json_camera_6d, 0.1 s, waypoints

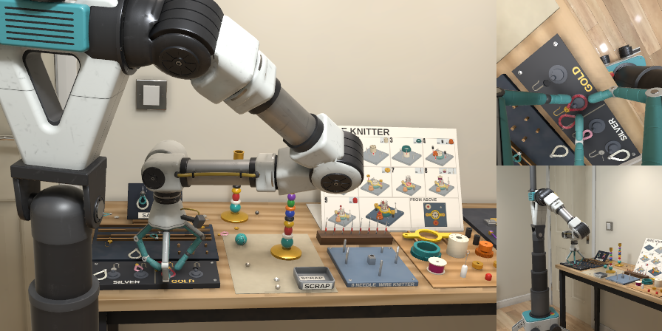R -182 262 1388, -4 94 35, -84 16 -52, 34, tips 0 -22 167, 20 12 168, -22 12 167. Base. Camera 720, 7 -94 -33
{"arm": {"position": [-0.182, 0.262, 1.388], "rotation": [0.545, 0.312, -0.779, -0.838, 0.163, -0.521], "gripper": 0.034, "thumb": [0.000, -0.022, 0.167], "index": [0.020, 0.012, 0.168], "middle": [-0.022, 0.012, 0.167]}, "base": [0.000, 0.000, 0.000]}

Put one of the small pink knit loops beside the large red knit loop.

{"arm": {"position": [-0.186, 0.243, 1.381], "rotation": [0.616, 0.289, -0.733, -0.787, 0.185, -0.589], "gripper": 0.026, "thumb": [0.000, -0.019, 0.167], "index": [0.016, 0.009, 0.167], "middle": [-0.017, 0.010, 0.167]}, "base": [0.001, 0.000, 0.000]}
